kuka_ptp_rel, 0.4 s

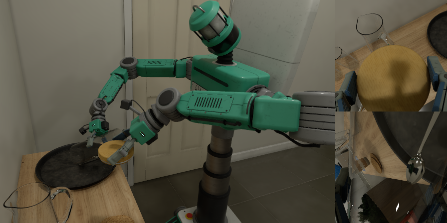R joints 87 37 70 90 144 27 55, 565 -74 107, 12 82 -57, -64 -38 -67, 103. L joints 131 57 54 125 62 48 65, 554 264 308, 72 -22 -65, -29 -96 0, 97. Torso joints 332. Camera 645 891 701, -34 -85 -39, -93 35 4

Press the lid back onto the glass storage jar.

R: PTP_REL {A1 -0.21, A2 -0.05, A3 0.45, A4 -0.75, A5 0.75, A6 1.00, A7 0.00}
R: GRIP(93.4)
L: GRIP(87.4)
